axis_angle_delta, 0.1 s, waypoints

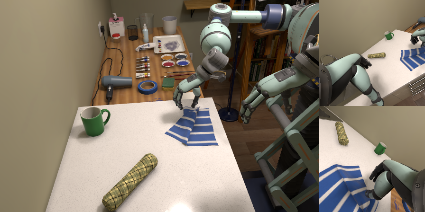R 587 60 77, 4 -1 -100, 100 6 4, 34, tips 15 23 124, 21 71 125, 4 71 125, -13 72 122. L 431 388 283, 0 0 -100, -100 0 0, 96, tips 15 12 123, 21 -106 124, 4 -106 125, -13 -107 122. Camera 714 911 717, -1 -80 -60, -100 6 -5

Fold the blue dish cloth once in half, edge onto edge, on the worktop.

right position: 4.4 4.6 -0.8; rotation: 0.26 0.51 0.82 2.0; gripper: 3.4; thumb: 0.0 0.0 0.0; index: 0.0 0.0 0.0; middle: 0.0 0.0 0.0; ring: 0.0 0.0 0.0
left position: 0.0 0.0 0.0; rotation: -0.82 0.10 0.56 0.1
